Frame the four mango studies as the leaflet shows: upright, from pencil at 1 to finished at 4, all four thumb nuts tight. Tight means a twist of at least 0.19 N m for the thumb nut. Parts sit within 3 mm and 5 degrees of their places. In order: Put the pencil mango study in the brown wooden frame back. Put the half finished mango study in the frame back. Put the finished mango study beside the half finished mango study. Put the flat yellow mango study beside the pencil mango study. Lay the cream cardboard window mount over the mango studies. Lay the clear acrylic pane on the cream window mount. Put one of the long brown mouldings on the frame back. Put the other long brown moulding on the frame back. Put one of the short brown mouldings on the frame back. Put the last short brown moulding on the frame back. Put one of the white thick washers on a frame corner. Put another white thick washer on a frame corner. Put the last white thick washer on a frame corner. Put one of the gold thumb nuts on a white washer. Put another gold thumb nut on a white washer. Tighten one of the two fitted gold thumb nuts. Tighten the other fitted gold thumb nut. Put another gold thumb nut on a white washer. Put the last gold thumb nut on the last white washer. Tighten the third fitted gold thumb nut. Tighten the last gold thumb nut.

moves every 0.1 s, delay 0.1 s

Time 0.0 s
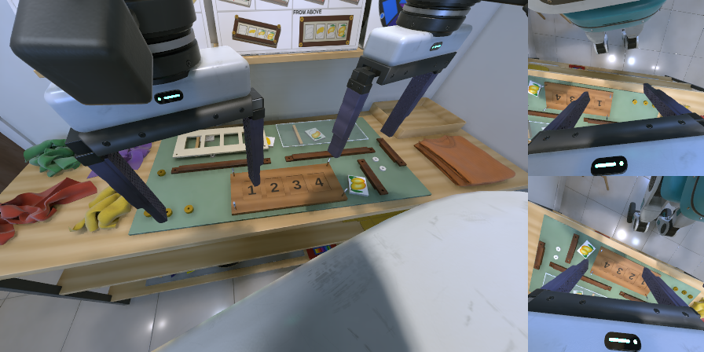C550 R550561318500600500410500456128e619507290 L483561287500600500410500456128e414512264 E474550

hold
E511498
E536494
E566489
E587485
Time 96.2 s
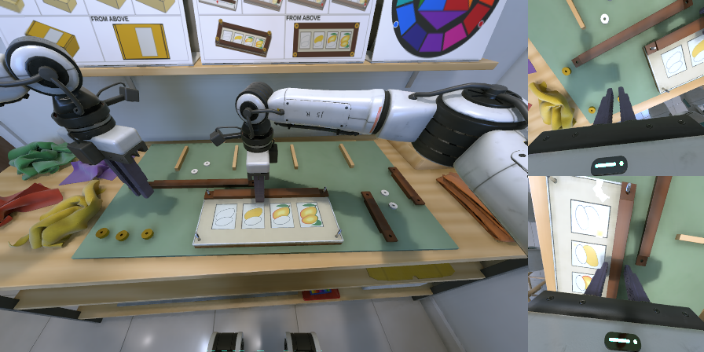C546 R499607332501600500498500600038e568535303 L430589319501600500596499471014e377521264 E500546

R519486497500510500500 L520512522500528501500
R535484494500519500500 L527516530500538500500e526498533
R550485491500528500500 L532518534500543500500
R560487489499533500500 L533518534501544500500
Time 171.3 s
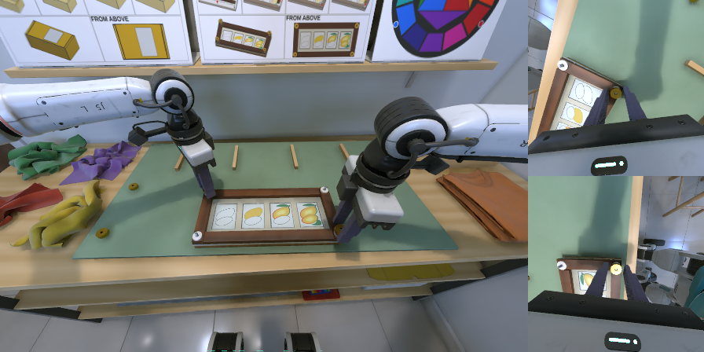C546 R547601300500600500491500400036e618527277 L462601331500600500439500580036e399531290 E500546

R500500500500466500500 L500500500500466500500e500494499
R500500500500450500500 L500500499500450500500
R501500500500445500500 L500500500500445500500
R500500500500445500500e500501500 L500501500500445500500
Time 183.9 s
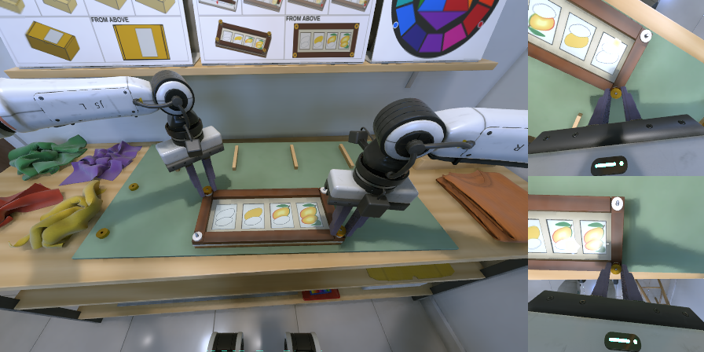C546 R547602300500600500598500479023e619530278 L462602331500600500414500449025e400528290 E500546

R500499500500556499500 L500500500500557500500
R500499500500556499500 L500499500500557500500e500500500
R500499500500556499500 L500499500500556500500
R500499500500556499500e499493500 L500499500500556500500
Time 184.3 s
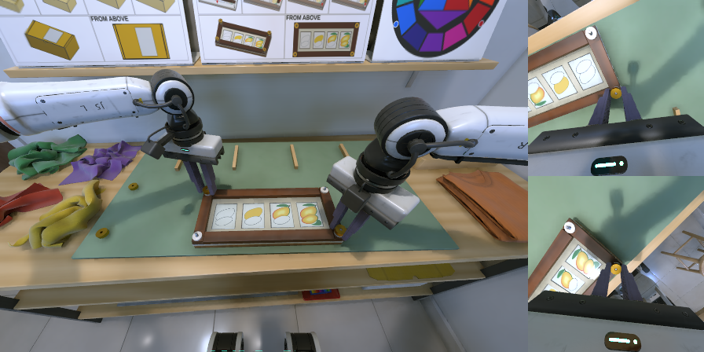C546 R547602300500600500549500413023e619528278 L462602331500600500405500531025e400530290 E500546

R500499500500544500500 L500499500500544500500
R500499500500522500500 L500499500500521500500
L500499500500505500500
hold
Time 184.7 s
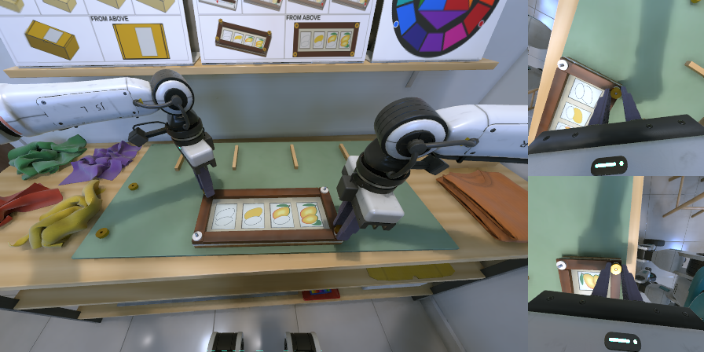C546 R547602300500600500490500400023e618527277 L462602331500600500439500580025e399531290 E500546

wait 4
L500498500
hold
hold
R500499500500500500515 L500498500500500500515
R500499500500500500513 L500498500500500500511
hold
hold
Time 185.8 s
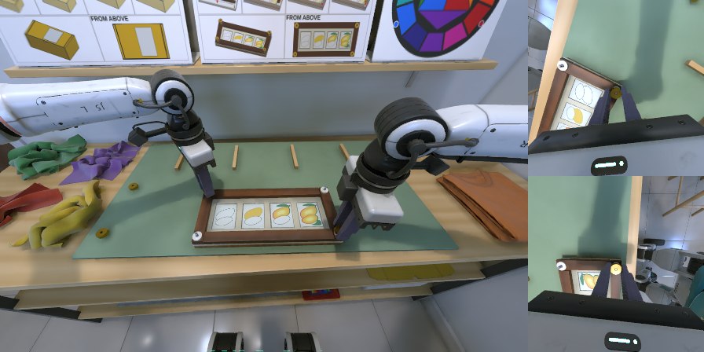C546 R547602300500600500490500400024e618527277 L462602331500600500440500580031e399531290 E500546

hold
hold
R500500500500487500500 L500501500500488500500
R500500500500465500500 L500501500500466500500
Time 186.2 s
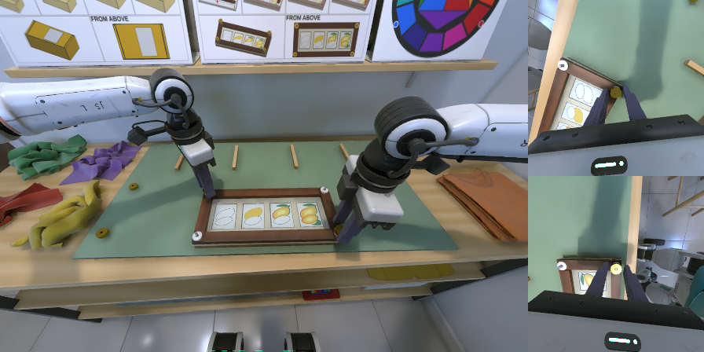C546 R547601300500600500490500400036e618527277 L462601331500600500440500580036e399530290 E500546

R500500500500450500500 L500500500500450500500
R500500500500445500500e500501501 L500500500500445500500e501494499
R500500500500444500500 L500500500500444500500
R500500500500444500500 L500500500500444500500
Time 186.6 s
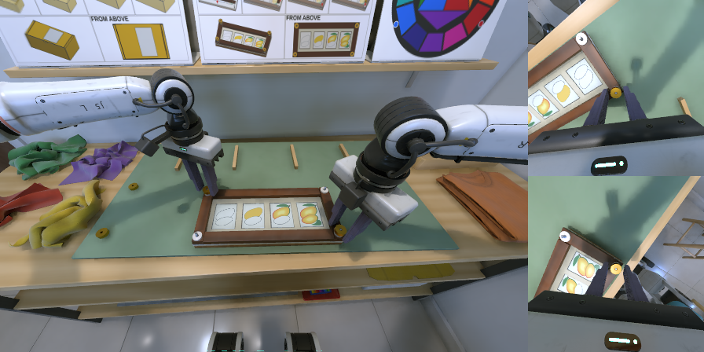C546 R547601300500600500553500415036e618528278 L462601331500600500404500527036e400529290 E500546

R500500500500444500500 L500500500500444500500
R500500500500445500500e501502500 L500500500500444500500e500495499
R501500500500445500500 L500500499500444499500
R500500500500444500500 L500500499500444499500
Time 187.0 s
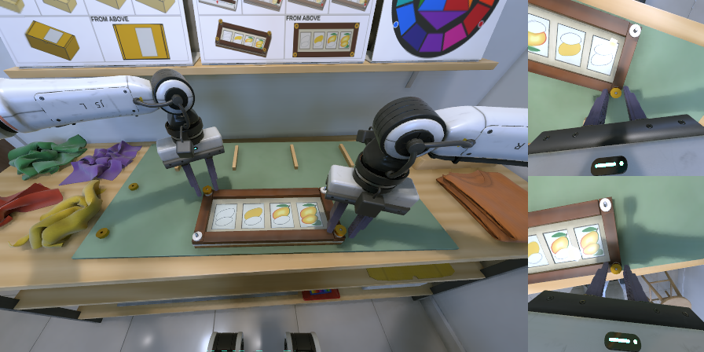C546 R547601300500600500598500482036e618530278 L462602331500600500416500446036e400528290 E500546

R500500500500444501500e501502500 L500500500500444500500e502494499
R500500500500444501500 L500500501500445500500
R500500500500444500500 L500499500500445500500
R500500500500444500500 L500500499500444500500
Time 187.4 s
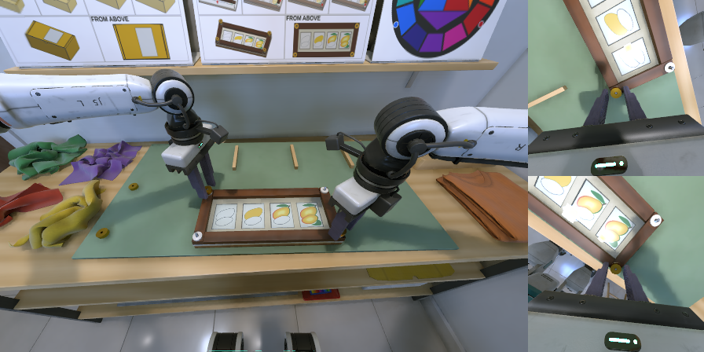C546 R547601300500600500579500561036e619531278 L462602331500600500483500401036e400526290 E500546

R500500500500444500500e500501500 L500500500500444500500
R500500500500445500500 L500500500500444500500
R500500500500445500500 L500500500500444500500e502492499
R500500500499444500500 L500500500500445500500
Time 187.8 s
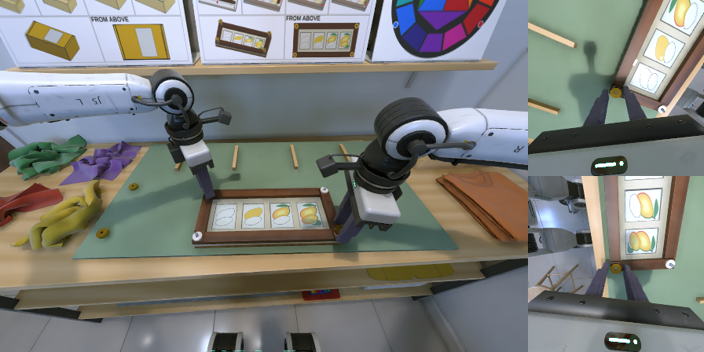C546 R547601300500600500507500600036e619532278 L462602331500600500563500422036e400524289 E500546

R500500500500444500500 L500499500500445500500
R499500500500444500500e499500501 L500500500500444500500
R500500500500444500500 L500500500500444500500
R500500500500444500500 L500500500500444500500e503492499
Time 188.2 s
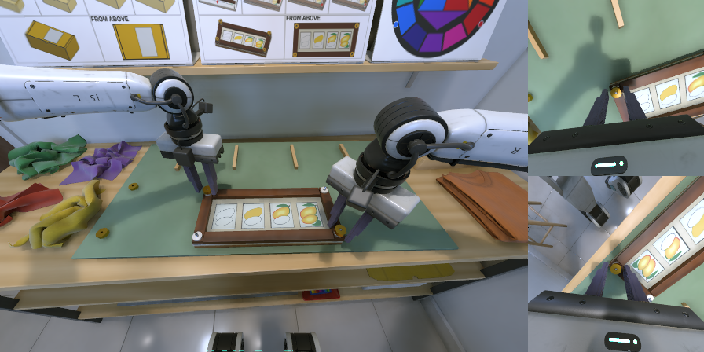C546 R547602300500600500430500572036e619533278 L462601331500600500600500494036e401522289 E500546

R501501500500454500500 L500500500500454500500
R500500500500471500500 L500500500500471500500
R500499500500486500464 L500500500500486500464
R500500500 L500500500500495501500
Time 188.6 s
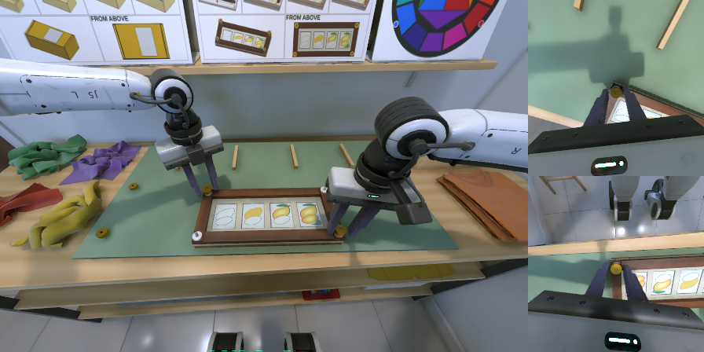C546 R547601300500600500401500514036e619534278 L462601331500600500583500556036e402519289 E500546

hold
L500500500500500500500
hold
hold
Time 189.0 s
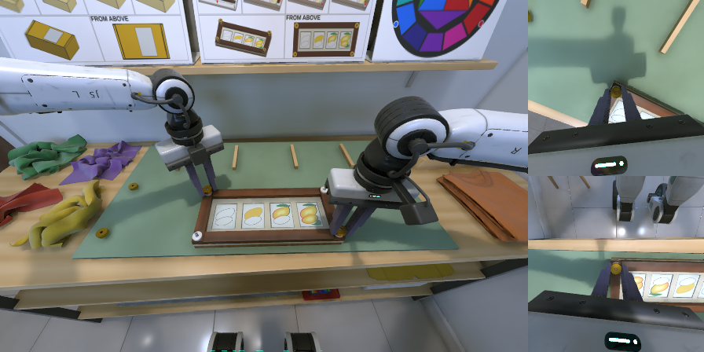C546 R547601300500600500401500510023e619534278 L462601331500600500580500560025e402519289 E500546

R500500500500512500500 L500500500500512500500
R500500500500534500500e499496500 L500500500500533500500
R500500500500550500500 L500500500500548500500
R500500500500555500500 L500500500500552500500
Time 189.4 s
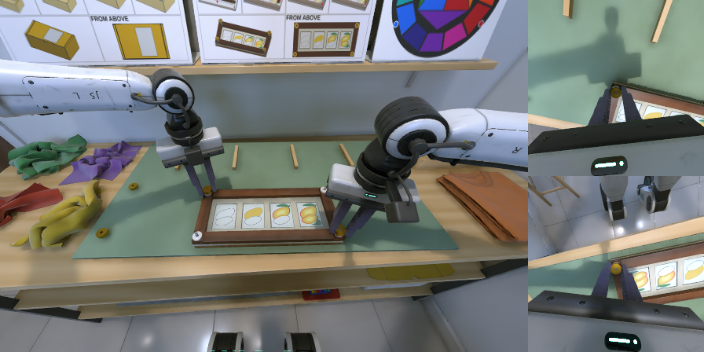C546 R547601300500600500409500542023e619534278 L462601331500600500595500532025e402520289 E500546

R500500500500556500500 L500500500500553500500
R500500500500556500500e499495501 L500500500500553500500e499503500
R500500500500556500500 L500500500500553500500
R500500500500556500500 L500500500500553500500
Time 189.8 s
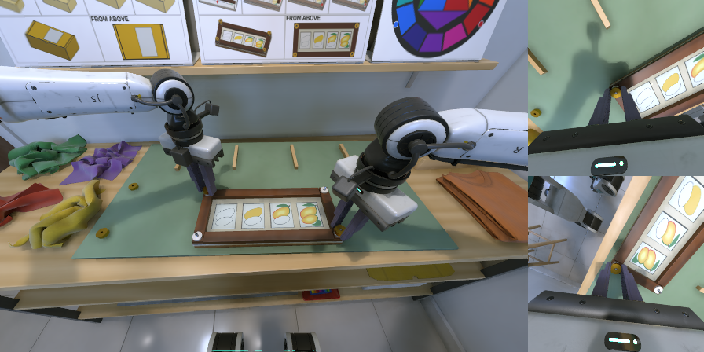C546 R547602300500600500471500596023e619533278 L462602331500600500589500455025e401523289 E500546

R500500500500556500500 L500500500500553500500
R500500500500556500500e499496500 L500500500500553500500
R500500500500556500500 L500500500500553500500
R500500500500555500500 L500500500500553500500e501502501
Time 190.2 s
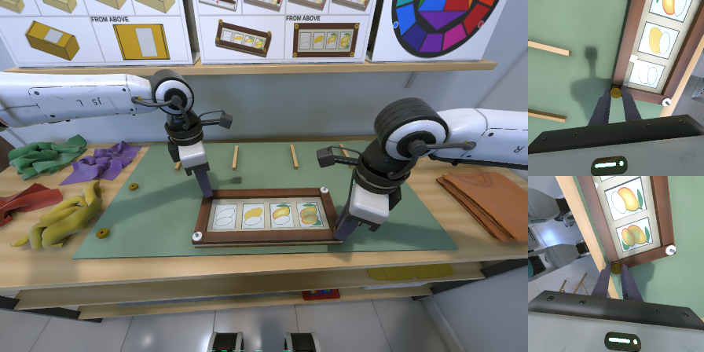C546 R547602300500600500552500586023e619532278 L462602331500600500530500405025e400525289 E500546

R500500500500555500500 L500500500500552500500
R500500500500556500500e499496500 L500499500500552500500
R500500500500556500500 L500499500500553500500
R500500500500556500500 L500499500500553500500
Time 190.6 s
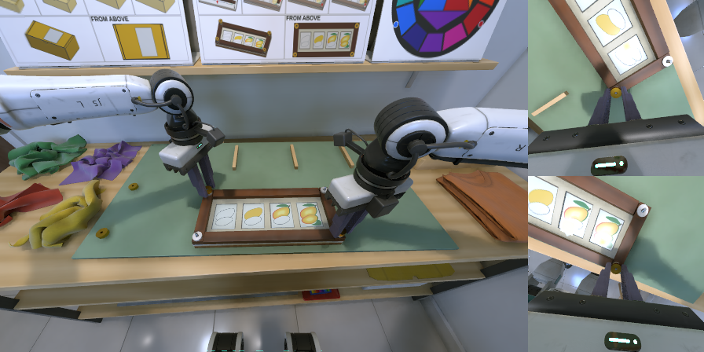C546 R547602300500600500598500519023e619531278 L462602331500600500454500411025e400527289 E500546

R500500500500553500500e498494500 L500499500500550500500
R500500500500546500500 L500499500500545500500
R500500500500539500500 L500499500500540500500
R500500500500534500500 L500499500500534500500e500499500
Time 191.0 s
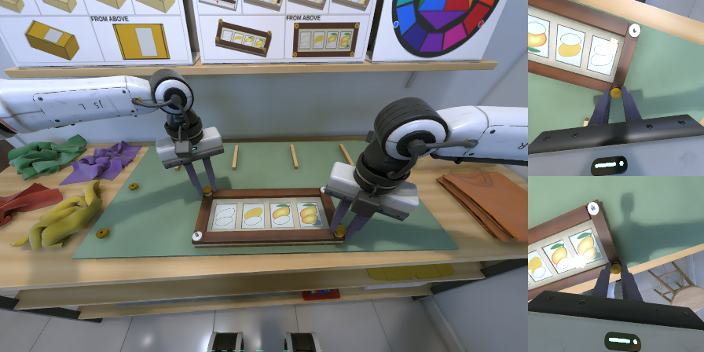C546 R547601300500600500586500449023e619529278 L462602331500600500407500463025e400529290 E500546

R500500500500529500500 L500500500500528500500
R500500500500523500500 L500500500500522500500
R500500500500517500500 L500500499500516500500
R500500500500513500500 L500500500500512500500
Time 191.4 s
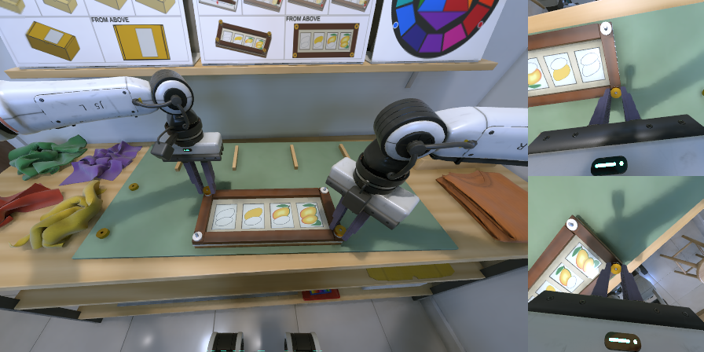C546 R547602300500600500561500420023e619528278 L462602331500600500400500500023e399529290 E500546

R500500500500509500500 L500500500500508500500
hold
hold
hold
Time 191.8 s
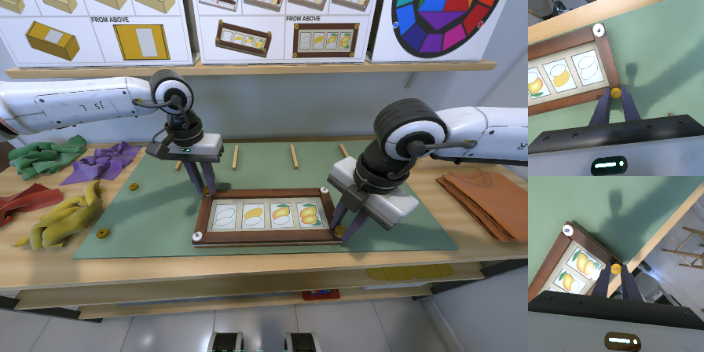C546 R547602300500600500553500415023e619528278 L462602331500600500400500509023e399530290 E500546

hold
hold
L500501500
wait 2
R500501500500514500500 L500501500500515500500
R500501500500527500500 L500501500500527500500
R501501501500528500500 L500501500500527500500
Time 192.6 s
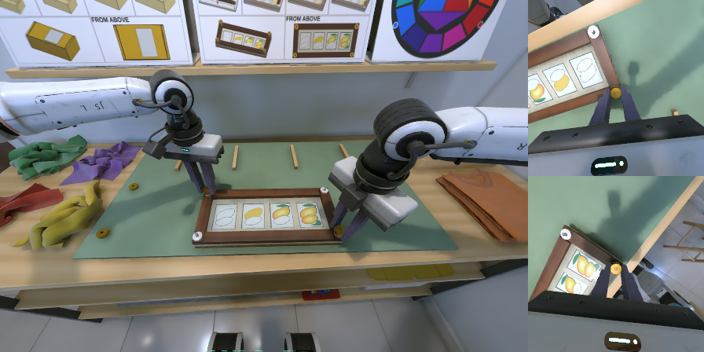C546 R547602300500600500542500409024e619528278 L462602331500600500403500523023e399530290 E500546

R501500501499521500500 L500501500500521500500
R500500500499515500500 L500501500500516500500
R500500500500510500500e498496500 L500501499500511500500
R500500500500505500500 L500501499500506500500
